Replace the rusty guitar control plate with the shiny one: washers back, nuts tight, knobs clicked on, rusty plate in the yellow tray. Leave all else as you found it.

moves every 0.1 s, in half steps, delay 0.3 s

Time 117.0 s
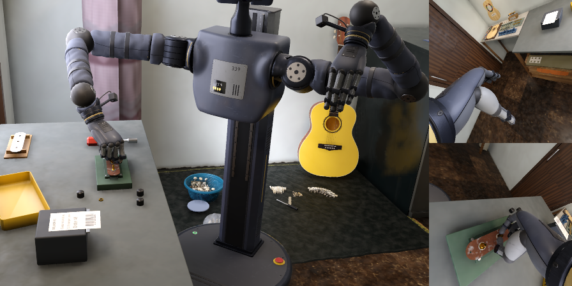C523 R432674603500600500589500455002t517534606i518557608m506545562r490542556l478542551e391605685 L580597556500600500545500589096t515512623i521394624m504394625r487393622l472396602e646600606

R502502503501390502500
R500502504501390502500
R499502503500392500500e539492419
R499504503499392503500e539480426
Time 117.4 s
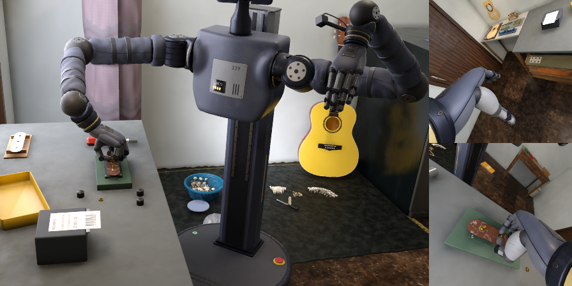C523 R432674604500600500594500535002t517534607i518557608m506545562r490542556l478542551e395607665 L580597555500600500545500589096t515512623i521394624m504394625r487393622l472396602e646600605

R499502503499390503500
R499502503501390502500e531488452
R498502501499392503500
R497500502499402503500e518478477
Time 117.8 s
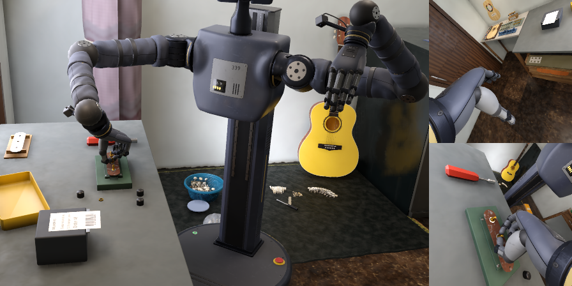C523 R433674604500600499547500588002t517534606i518557608m506545562r490542556l478542551e401605653 L580597556500600500545500589096t515512623i521394624m504394625r487393622l472396602e646600605

R498496501499442503500
R500492500
R497488499500498500500
R497484499e503478498
